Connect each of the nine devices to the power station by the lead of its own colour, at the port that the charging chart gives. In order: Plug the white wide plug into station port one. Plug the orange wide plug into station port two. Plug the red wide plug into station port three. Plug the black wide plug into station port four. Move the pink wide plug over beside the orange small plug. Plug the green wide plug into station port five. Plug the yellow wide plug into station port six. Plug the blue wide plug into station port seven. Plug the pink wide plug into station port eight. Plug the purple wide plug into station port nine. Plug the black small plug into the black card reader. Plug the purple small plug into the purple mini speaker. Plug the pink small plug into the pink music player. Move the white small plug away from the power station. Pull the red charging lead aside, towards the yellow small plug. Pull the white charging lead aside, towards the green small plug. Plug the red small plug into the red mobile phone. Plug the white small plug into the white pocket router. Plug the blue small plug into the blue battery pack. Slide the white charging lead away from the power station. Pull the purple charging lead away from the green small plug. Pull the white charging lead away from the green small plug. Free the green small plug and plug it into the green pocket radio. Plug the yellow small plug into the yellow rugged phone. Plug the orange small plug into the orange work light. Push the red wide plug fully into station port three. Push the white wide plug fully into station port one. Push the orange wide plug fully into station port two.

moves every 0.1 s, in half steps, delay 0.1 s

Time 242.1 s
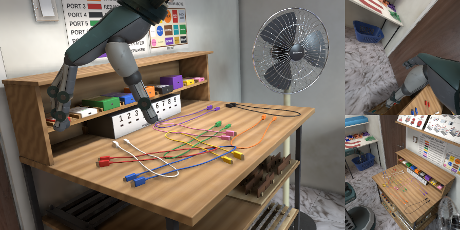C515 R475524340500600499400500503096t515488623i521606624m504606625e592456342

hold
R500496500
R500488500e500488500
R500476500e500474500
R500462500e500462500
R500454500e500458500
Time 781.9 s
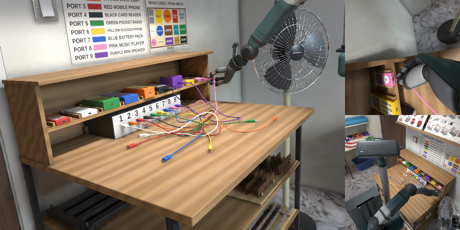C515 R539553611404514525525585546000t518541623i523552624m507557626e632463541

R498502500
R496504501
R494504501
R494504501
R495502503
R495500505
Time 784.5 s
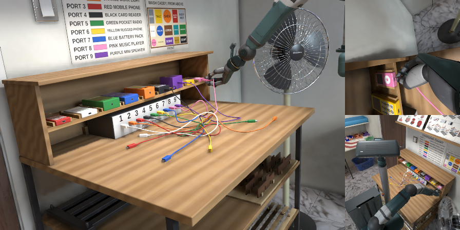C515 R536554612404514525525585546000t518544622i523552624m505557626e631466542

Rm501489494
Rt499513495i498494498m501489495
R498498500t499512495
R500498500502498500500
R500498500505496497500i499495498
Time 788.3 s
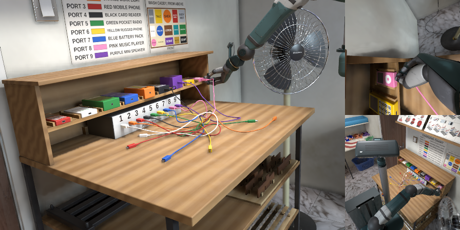C515 R535554614404518520526580553000t522544622i523551624m509556625e631468543

R500500500t499506498i499497499m499496498
Rt500499500i500501500m500501500
Rt500497500i500503500m501503500
Rt500495500i500505500m501505500
Rt496489501i501511500m500508499
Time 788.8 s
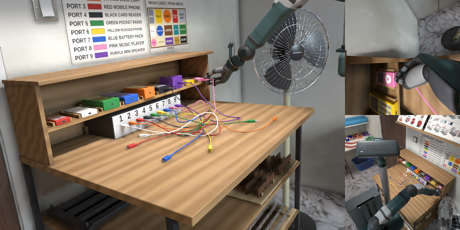C515 R535554614404518520526580554000t522541622i523553624m508559625e631467543

Rt494486502i500511501m500507499
Rt494491502i500507501m498504500
R502500499i500503501m498500501
R507498496
R516496493500502500500
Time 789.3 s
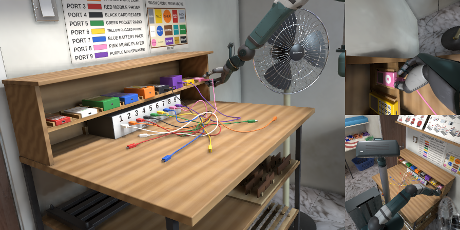C515 R536554613404518520526580554021t516529624i524565625m507565625e631466543

R529494490
R539488491500502500500
R545476490500504500500
R547468492
R538470495500504500500
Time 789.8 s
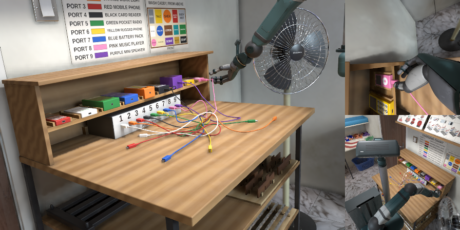C515 R546549611404518522527580553021t516529624i524565625m506565626e636457541

R528478496
R515488497
hold
hold
hold
hold
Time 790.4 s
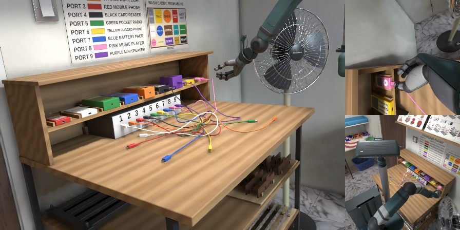C515 R549546611404518523528580553021t516529624i524565625m506565626e638453540

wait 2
R515494487t500497500i500503500m500502500
R534488471
R555478451
R564474435
R563478422500498500500
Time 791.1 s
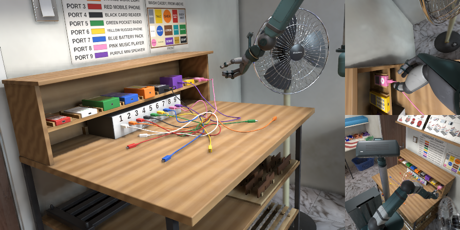C515 R560543602404517523527581553026t515526624i524567625m506567626e644443536

R555486414500494500500
R547494406500492500500
R537498404500490500500
R527498418500492500500
R518500441500492500500
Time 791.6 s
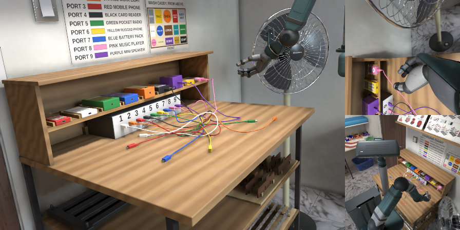C515 R571541579403517517524581554026t515526624i524568625m506567626e649433527

R510500467
R501500486
hold
hold
hold
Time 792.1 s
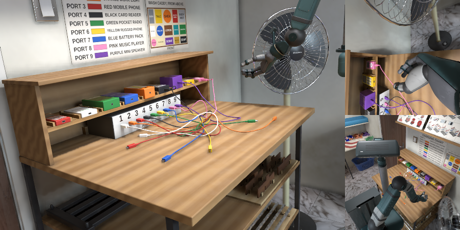C515 R573541575403517515523580555026t515526624i524568625m506567626e650432525

hold
B498500500
B492500500
B483500500
B474500500
B465500500
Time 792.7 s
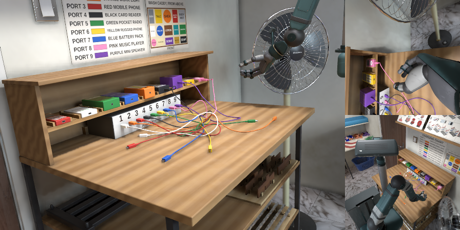C515 R570541572403517515523581555026t515526624i524568625m506567626e648432522

B457500500
B450500500
B443500500
B437500500
B433500500
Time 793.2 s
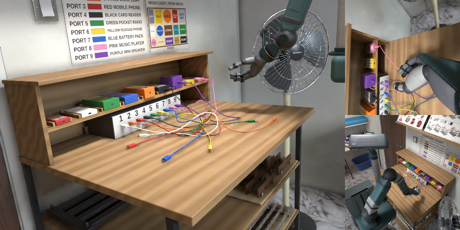C515 R552541549403517515523581555026t515526624i524568625m506567626e629432498

B430500500
B428500500
B427500500
B427500500
B429500500
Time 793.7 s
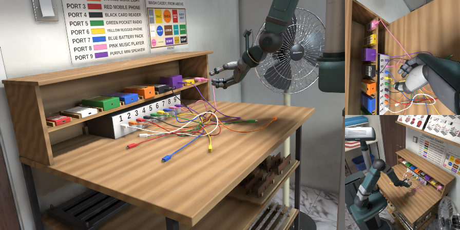C515 R529541519403517515523580555026t515526624i524568625m506567626e606432469

B432500500
B435500500
B440500500
B446500500
B453500500
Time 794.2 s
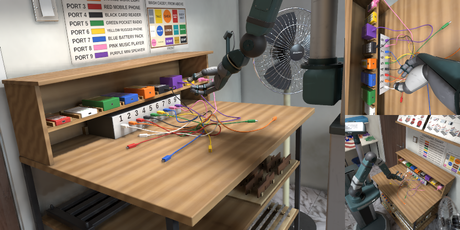C515 R509541493403517515523580555026t515526624i524568625m506567626e586432443

B461500500
B469500500
B478500500
B487500500
hold
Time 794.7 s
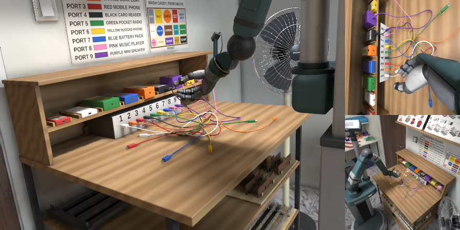C515 R500541481403517515523580555026t515526624i524568625m506567626e577432431

hold
hold
hold
hold
hold
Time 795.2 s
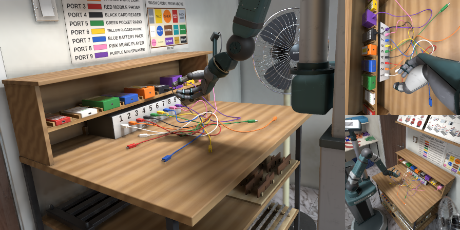C515 R500541481403517515523580555026t515526624i524568625m506567626e577432431

R503504497508492494500
R506508491518482486500
R512512484530472478500
R515514481537464472500
R515516479540458468500
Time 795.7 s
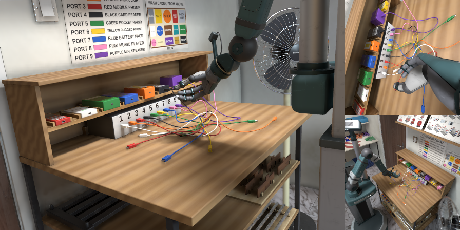C515 R502544478405530502522565573026t515526624i524568625m506567626e578432431

R513514478541458466500
R514516477541458466500
R514516477540456468500
R512516476540456468500
R510514476540456468500
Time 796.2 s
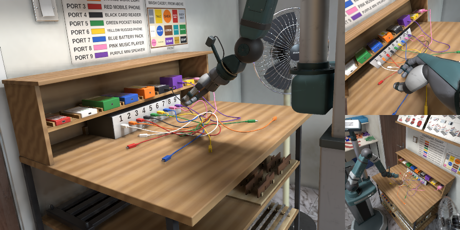C515 R507549472421559484502529596026t515526624i524568625m506567626e578431431

R510516476538454468500
R510516476538454470500
R510516474538454470500
R510516474537454472500
R510516474539454472500
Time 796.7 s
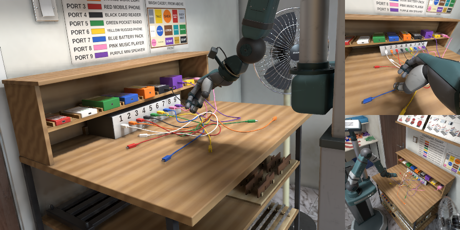C515 R510554466446582481470502595026t515526624i524568625m506567626e578431430

R510518474539452472500
R510518474537452472500
R511518472537452472500
R511518472537452472500
R511518472537450474500
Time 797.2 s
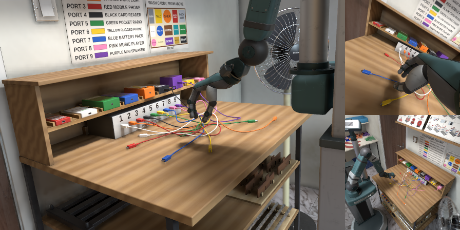C515 R514559460474596496431484571026t515526624i524568625m506567626e577431428

R513518472537450474500
R513520472536450476500
R513520470538450476500
R513518472536452478500
R511516478529460482500
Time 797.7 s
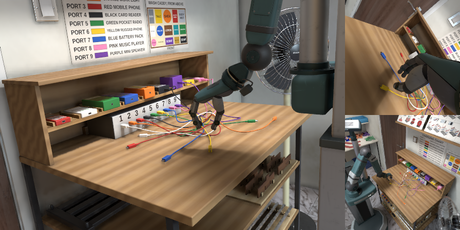C515 R519564454493596526403487523026t515526624i524568625m506567626e574432425

R508512483522470487500
R504506491512484493500
hold
hold
hold
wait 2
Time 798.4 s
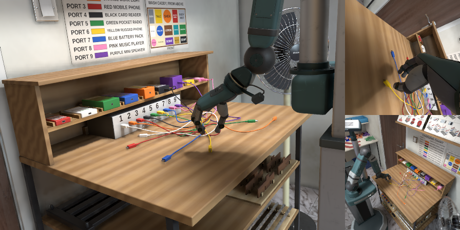C515 R520566452495594534401492508026t515526624i524568625m506567626e573432425

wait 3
B496500500
B486500500
B471500500
B456500499
B446500499
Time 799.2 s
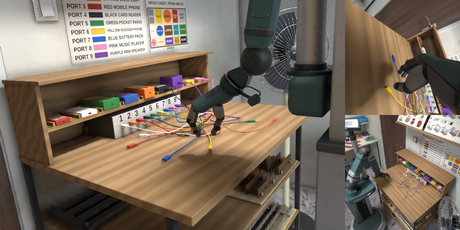C515 R514566444495594534401492508026t515526624i524568625m506567626e566432416

B441500499
R500500500 B441500500
B445500499
B453500499
B466500500
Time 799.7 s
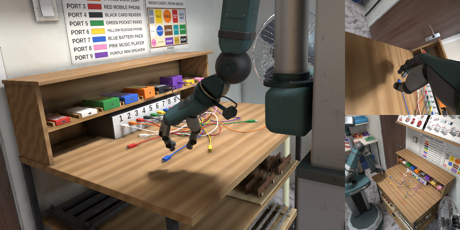C515 R496566421495594535401492508026t515526624i524568625m506567626e548432393

B482500500
hold
hold
hold
hold
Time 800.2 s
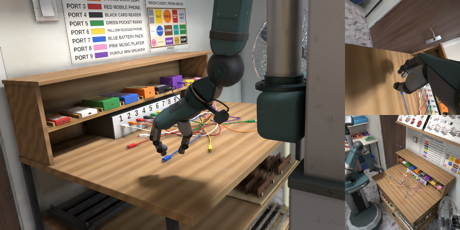C515 R493566417495594534401492508026t515526624i524568625m506567626e546432390

R496486516497510505500
R493474537491522514500
R485466562486536523500
R483464580481544530500
R482470594479548536500
